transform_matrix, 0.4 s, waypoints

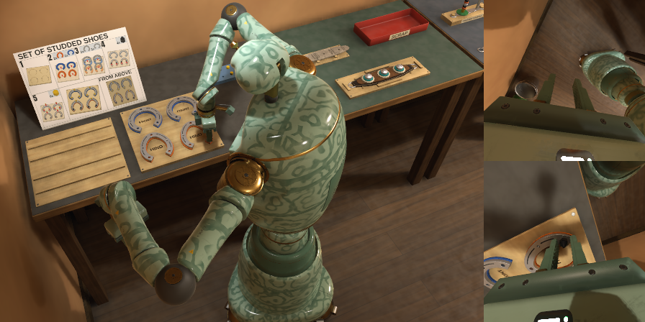R 353 -127 39, 1 0 -100, -55 84 0, 24. L 343 400 126, 0 0 -100, -38 -92 0, 35. Base. Camera -225 915 1303, 25 -59 -77, -92 -38 -1
right matrix: -0.835 -0.550 0.008 0.353 -0.550 0.835 0.001 -0.127 -0.007 -0.003 -1.000 0.039; gripper: 0.024
left matrix: 0.925 -0.380 -0.003 0.343 -0.380 -0.925 -0.004 0.400 -0.001 0.005 -1.000 0.126; gripper: 0.035
base: 0.000 0.000 0.000

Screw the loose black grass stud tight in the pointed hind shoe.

right matrix: -0.837 -0.548 0.007 0.353 -0.548 0.837 0.000 -0.127 -0.006 -0.004 -1.000 0.039; gripper: 0.009
